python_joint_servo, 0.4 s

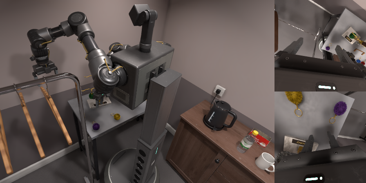R joints 77 -9 -115 93 -59 -14 -4, 371 69 139, -2 13 -99, -23 96 13, 46. L joints 118 -21 120 100 66 22 -167, 536 337 411, 0 0 -100, 0 -100 0, 110. Torso joints 905. Base. Camera -407 685 1038, 45 -66 -60, -77 -63 10
right.servo_j([1.349, -0.150, -2.015, 1.615, -1.035, -0.236, -0.072])
right.gripper.move(0.046)
left.servo_j([2.057, -0.365, 2.093, 1.753, 1.159, 0.385, -2.920])
left.gripper.move(0.110)
torso.move(0.905)
base.move(0.000, 0.000, 0.000)

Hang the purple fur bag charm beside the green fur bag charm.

right.servo_j([1.245, -0.314, -2.029, 1.371, -1.076, -0.240, 0.059])
left.servo_j([2.057, -0.367, 2.094, 1.752, 1.159, 0.387, -2.916])
